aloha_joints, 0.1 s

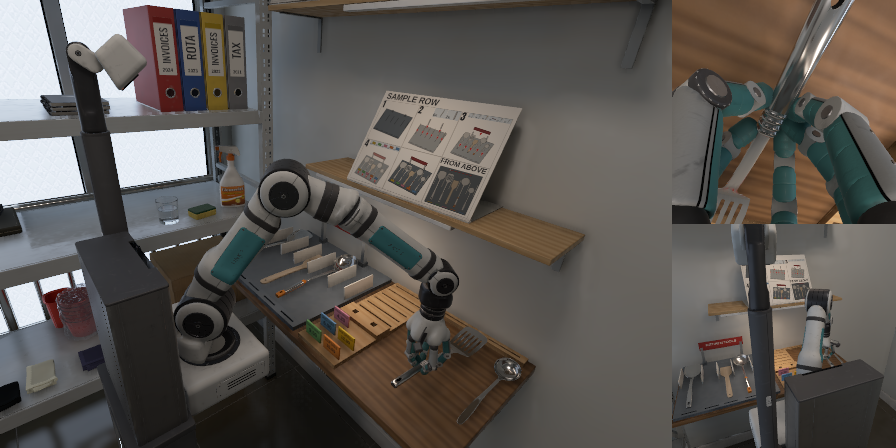R joints 39 25 100 -2 57 -95, 469 -339 54, -4 0 -100, 55 84 -2, 14, tips 0 -26 146, 11 0 147, 2 5 145, -7 11 145, -27 -9 146. Torso joints 609. Base. Camera -200 -707 748, 62 67 -41, 75 -66 6
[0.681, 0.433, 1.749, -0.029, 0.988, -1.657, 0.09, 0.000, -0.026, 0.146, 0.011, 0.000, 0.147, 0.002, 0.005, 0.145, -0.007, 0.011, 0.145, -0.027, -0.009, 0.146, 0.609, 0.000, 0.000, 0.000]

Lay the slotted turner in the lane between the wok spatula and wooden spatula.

[0.682, 0.411, 1.737, -0.026, 1.020, -1.661, 0.00, 0.000, -0.014, 0.141, -0.012, 0.004, 0.133, -0.007, -0.009, 0.133, 0.003, -0.003, 0.135, -0.007, -0.002, 0.136, 0.609, 0.000, 0.000, 0.000]
